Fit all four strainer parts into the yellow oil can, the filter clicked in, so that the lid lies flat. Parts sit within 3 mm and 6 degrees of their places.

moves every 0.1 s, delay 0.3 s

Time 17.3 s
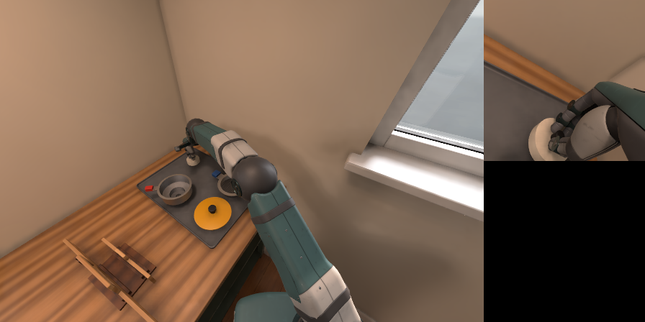C542 R443638413500600500447500585005t515536624i524555626m506556625e508574317 E504542

R492474442499493500500
R492481440499493499500
R491489440499492499500
R492497446499493500500
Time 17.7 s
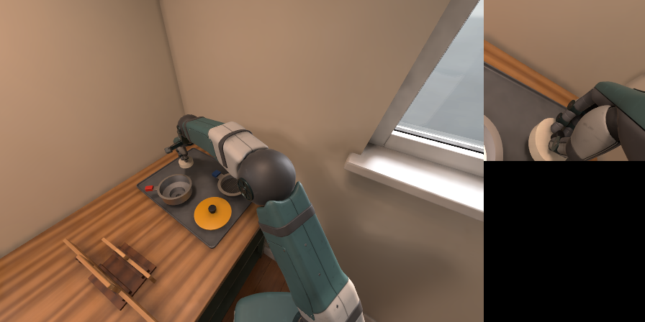C542 R441626394499600501441499581005t515536624i524555626m506556625e512558304 E504542

R493502456499494500500
R495507471499496500500
R497509484
R498507494
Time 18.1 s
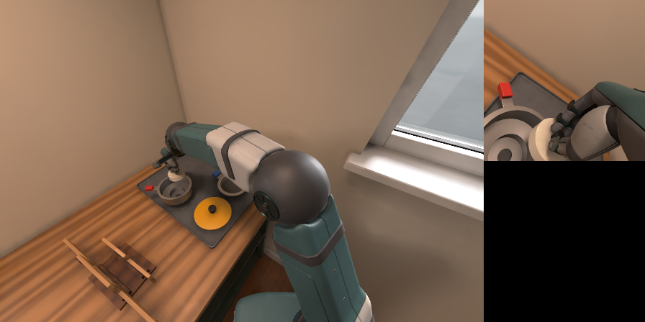C542 R438622371500600500433499574005t515536624i524555626m506556625e516548290 E504542

hold
hold
hold
R500505500501500501500
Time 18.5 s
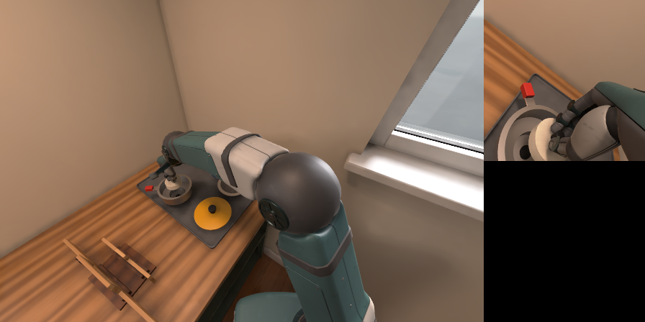C542 R436625365500600500431500573005t515536624i524555626m506556625e518546286 E504542

R500512500
R500522501501500501500
R499528501t500516494i498491496
R500526500
R500519500
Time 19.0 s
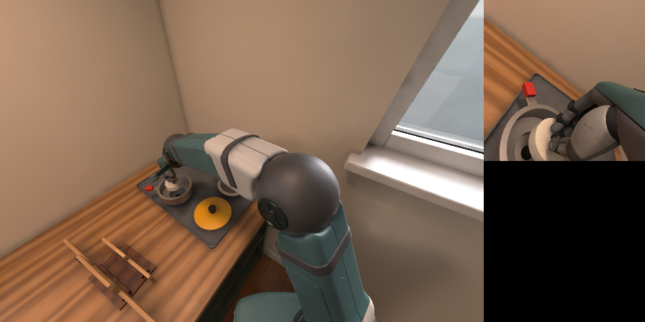C542 R436627365499600501431499573005t515536624i524555626m506556625e517546287 E504542

R501515500
R500513500
R500512500
R500512500
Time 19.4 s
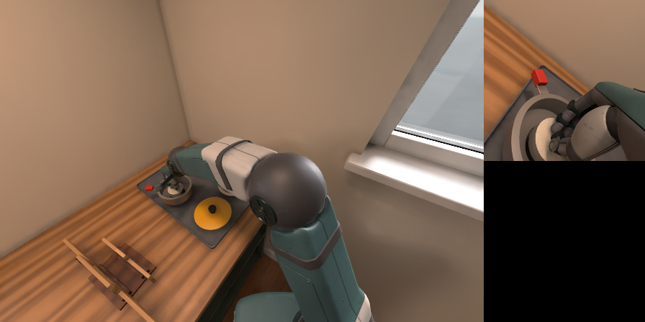C542 R436637366498600501431498573004t514536624i524555625m506556625e515548289 E504542

R500515500
R500516500
R501516499
R501519500t503518494i499493498
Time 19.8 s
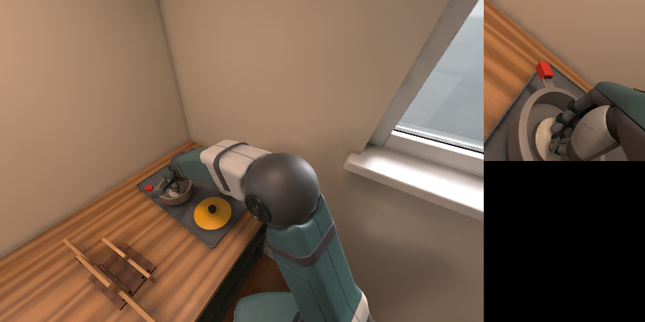C542 R436642366498600502431498573004t514536624i523554625m506556625e513549291 E504542

hold
R500516500
hold
hold
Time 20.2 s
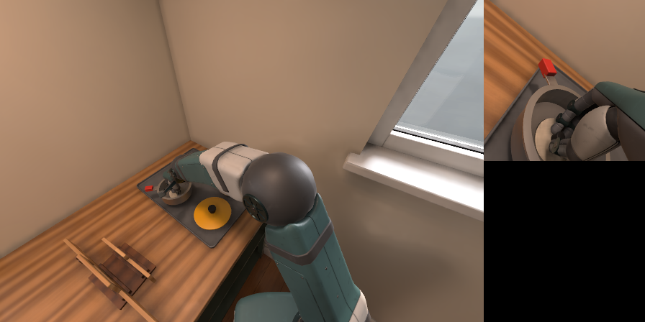C542 R435644366497600502431497573004t514536624i524554625m506556625e512550292 E504542

R500513500
R500509500e497497503
R500501500e497490503
R501492500e498482502
R501480500e500478500
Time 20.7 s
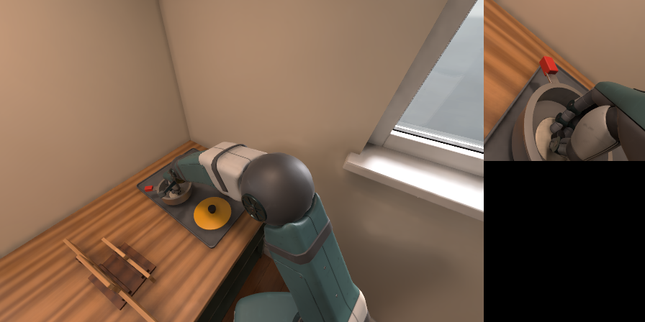C542 R435644366498600501431498573004t514536624i525555625m506556625e512550292 E504542

R501471500e502475498
R500473500e501476499
R500475500e501477499
R500478500e500478500
